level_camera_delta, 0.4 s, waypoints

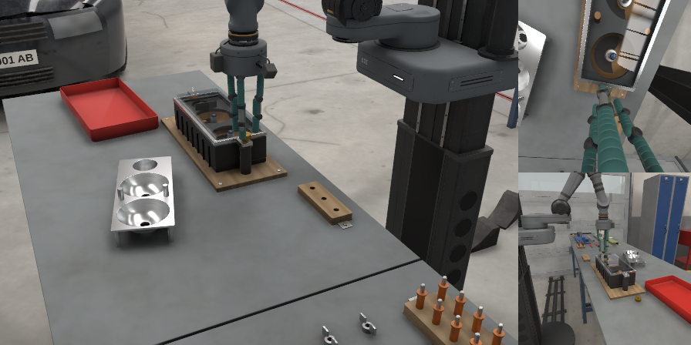R -35 543 1199, 0 100 -1, 16 1 99, 37. Base. Camera 667, 0 48 88, 100 0 0

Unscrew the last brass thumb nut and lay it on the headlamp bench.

R501500500500604500500 B500501500
